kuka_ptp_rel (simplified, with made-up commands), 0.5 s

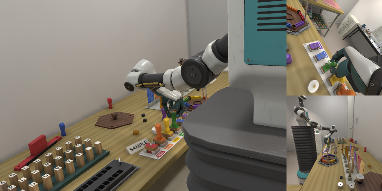R joints 44 10 38 -16 -111 140, 462 -408 83, 1 0 -100, -87 -49 0, 15, tips 14 32 124, 24 60 125, 6 62 125, -10 43 56, -22 42 51. Torso joints 451. Base. Camera -100 547 546, 56 -76 -32, -82 -56 -10

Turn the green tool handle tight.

PTP_REL {A1 1.80, A2 0.29, A3 -2.94, A4 1.72, A5 -0.13, A6 3.48}
GRIP(0.1)
SET_thumb({thumb_x 0.0, thumb_y -1.2, thumb_z 1.4})
